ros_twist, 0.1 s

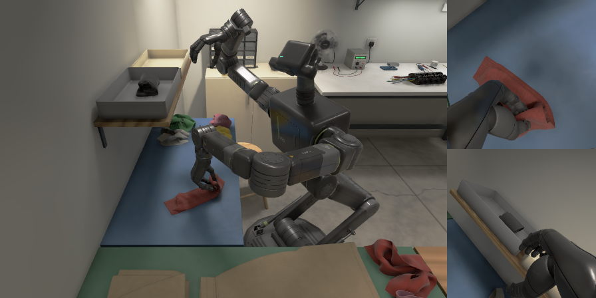R 346 -301 1221, 39 1 -92, 92 1 39, 62, tips 15 8 124, 21 85 125, 4 85 125, -12 86 121, -27 88 110. L 430 -15 847, -55 9 -83, -82 15 55, 6, tips 13 -31 125, 21 -52 126, 5 -52 126, -12 -48 122, -28 -49 109. Base. Camera 702 760 1538, -32 -77 -55, -92 39 0

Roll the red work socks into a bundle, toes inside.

right_twist: {linear: {x: 0.003, y: 0.001, z: -0.001}, angular: {x: 0.00, y: 0.00, z: 0.00}}
right_gripper: {position: 0.062}
right_thumb: {thumb_x: 0.000, thumb_y: 0.000, thumb_z: 0.000}
right_index: {index_x: 0.000, index_y: 0.000, index_z: 0.000}
right_middle: {middle_x: 0.000, middle_y: 0.000, middle_z: 0.000}
right_ring: {ring_x: 0.000, ring_y: 0.000, ring_z: 0.000}
right_little: {little_x: 0.000, little_y: 0.000, little_z: 0.000}
left_twist: {linear: {x: 0.061, y: 0.005, z: -0.014}, angular: {x: 0.04, y: 0.36, z: 0.45}}
left_gripper: {position: 0.000}
left_thumb: {thumb_x: 0.000, thumb_y: 0.000, thumb_z: 0.000}
left_index: {index_x: 0.000, index_y: 0.000, index_z: 0.000}
left_middle: {middle_x: 0.000, middle_y: 0.000, middle_z: 0.000}
left_ring: {ring_x: 0.000, ring_y: 0.000, ring_z: 0.000}
left_little: {little_x: 0.000, little_y: 0.000, little_z: 0.000}
cmd_vel: {linear: {x: 0.000, y: 0.000}, angular: {z: 0.00}}
